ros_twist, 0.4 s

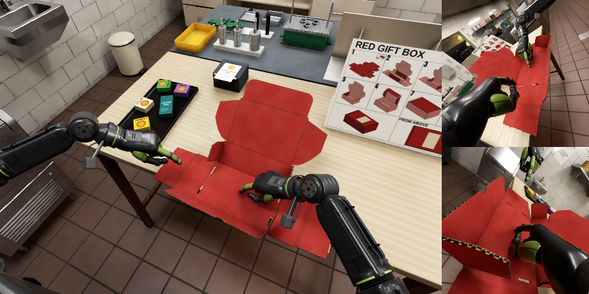R 508 -78 851, 3 13 -99, 22 97 14, 0, tips 32 78 95, 29 110 121, 5 40 64, -10 38 59, -22 37 54. L 458 227 941, 13 -18 -98, -50 83 -22, 0, tips 32 -78 94, 29 -110 122, 6 -40 64, -10 -37 59, -22 -38 55. Base. Camera 143 -158 1549, 56 31 -77, 42 -91 -5

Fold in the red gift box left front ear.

right_twist: {linear: {x: -0.001, y: 0.001, z: 0.001}, angular: {x: 0.00, y: 0.00, z: 0.00}}
right_gripper: {position: 0.000}
right_thumb: {thumb_x: 0.000, thumb_y: 0.000, thumb_z: 0.000}
right_index: {index_x: 0.000, index_y: 0.000, index_z: 0.000}
right_middle: {middle_x: 0.000, middle_y: 0.000, middle_z: 0.000}
right_ring: {ring_x: 0.000, ring_y: 0.000, ring_z: 0.000}
right_little: {little_x: 0.000, little_y: 0.000, little_z: 0.000}
left_twist: {linear: {x: -0.160, y: 0.091, z: -0.110}, angular: {x: -0.14, y: -0.09, z: -0.15}}
left_gripper: {position: 0.000}
left_thumb: {thumb_x: 0.000, thumb_y: 0.000, thumb_z: 0.000}
left_index: {index_x: 0.000, index_y: 0.000, index_z: 0.000}
left_middle: {middle_x: 0.000, middle_y: 0.000, middle_z: 0.000}
left_ring: {ring_x: 0.000, ring_y: 0.000, ring_z: 0.000}
left_little: {little_x: 0.000, little_y: 0.000, little_z: 0.000}
cmd_vel: {linear: {x: 0.000, y: 0.000}, angular: {z: 0.000}}
